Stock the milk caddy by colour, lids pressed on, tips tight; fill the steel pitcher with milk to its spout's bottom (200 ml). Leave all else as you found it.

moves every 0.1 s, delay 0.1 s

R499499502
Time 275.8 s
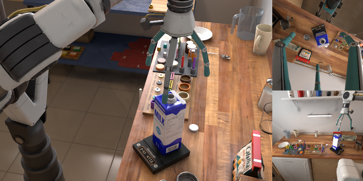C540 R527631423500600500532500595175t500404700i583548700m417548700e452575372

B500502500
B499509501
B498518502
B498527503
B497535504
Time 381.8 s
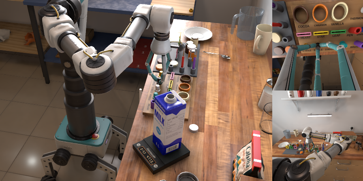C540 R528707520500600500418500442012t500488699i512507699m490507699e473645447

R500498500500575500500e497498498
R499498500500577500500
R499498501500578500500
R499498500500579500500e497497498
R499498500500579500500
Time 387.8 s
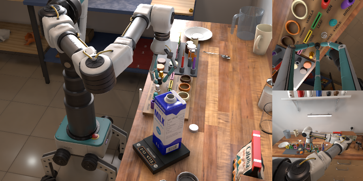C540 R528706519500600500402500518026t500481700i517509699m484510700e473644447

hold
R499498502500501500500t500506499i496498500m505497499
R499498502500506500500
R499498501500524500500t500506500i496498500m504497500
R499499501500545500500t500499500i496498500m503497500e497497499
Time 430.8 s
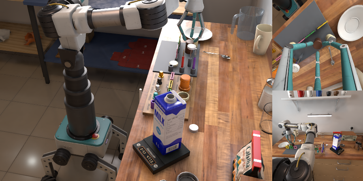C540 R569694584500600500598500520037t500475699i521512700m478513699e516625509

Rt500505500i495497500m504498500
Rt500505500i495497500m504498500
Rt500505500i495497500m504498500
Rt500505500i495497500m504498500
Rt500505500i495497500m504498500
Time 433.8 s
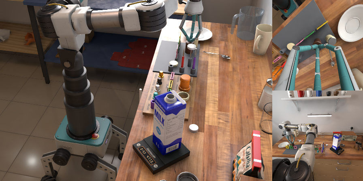C540 R569696584500600500598500520002t500492697i505504697m492504697e516627509

R498491500t500467502i529516502m473516502
Ri518510500m484510500
Rt500496500i505503500m496503500
R498498501t500502500i499500500
hold
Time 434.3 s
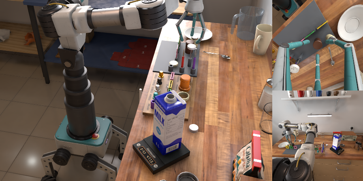C540 R569694584500600500598500520066t500461699i534520699m466520699e516624508

hold
R499499501
hold
hold
R499505501t500505500i496498500m504498500
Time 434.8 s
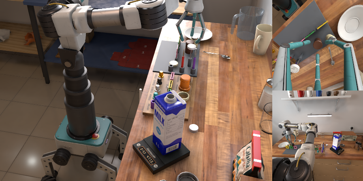C540 R569694584500600500598500520063t500462699i533519699m467519699e516624508

R499510501
R499514501t500505500i496497500m504498500
R500514502t500505500i496497500m504498500
R500510502t500505500i496497500m504498500
Rt500505500i496498500m504498500
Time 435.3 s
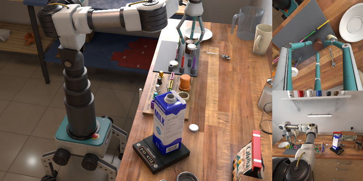C540 R569699584500600500598500520048t500471699i527515699m473516699e516627508

Rt500505500i496498500m504497500
Rt500505500i496498500m504497500
Rt500505500i496498500m504498500
Rt500505500i496498500m504498500
R499499501t500499500i501500500m504498500
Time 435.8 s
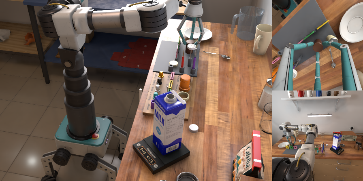C540 R569699584500600500598500520037t500477700i522513700m478513699e516627508

Rt500504499i495496499m505497499
Rt500510497i487492496m512492496
Rt500513496i484491495m513492495
hold
Rm513492496
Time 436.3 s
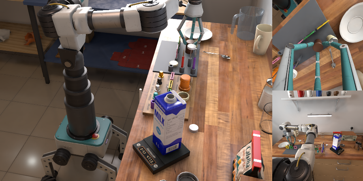C540 R569699584500600500598500520034t500478699i521512699m479512699e516627508

Rt500510497
Ri485491495
hold
hold
R499498501
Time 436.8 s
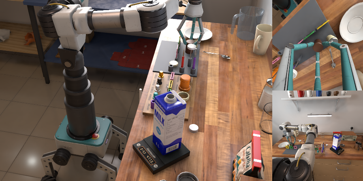C540 R569699584500600500598500520034t500478699i521512699m479512699e516627508

hold
hold
R499488501
R499476501
R499458499
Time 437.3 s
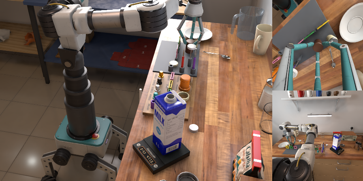C540 R569697584500600500598500520034t500478699i521512699m479512699e516626508

R498444495
R496436485t500511497i484491494m515492495e490468492
R494436473t500512497i482490494m517491495
R491443458t500514496i480488493m520490493
R489453446t500515496i479488493m521489493
